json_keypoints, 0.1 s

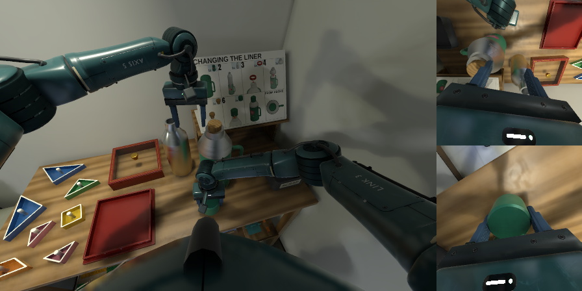R 420 8 46, -1 -1 -100, -1 100 -1, 73. L 526 55 369, -1 1 -100, 1 100 1, 68. Base. Camera 111 -5 678, 71 -4 -71, -6 -100 0
{"right": {"points": [420.5, 9.3, 166.5, 420.1, -38.4, 47.0, 419.5, 54.2, 45.9]}, "left": {"points": [527.3, 54.3, 489.4, 525.9, 99.2, 369.7, 525.4, 10.8, 369.2]}, "base": [0.0, 0.0, 0.000]}

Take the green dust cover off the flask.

{"right": {"points": [419.8, 9.2, 152.8, 419.7, -32.0, 33.2, 419.2, 48.0, 32.4]}, "left": {"points": [547.8, 5.2, 491.4, 547.4, 48.9, 371.2, 546.9, -39.5, 371.6]}, "base": [-0.1, -0.1, 0.000]}
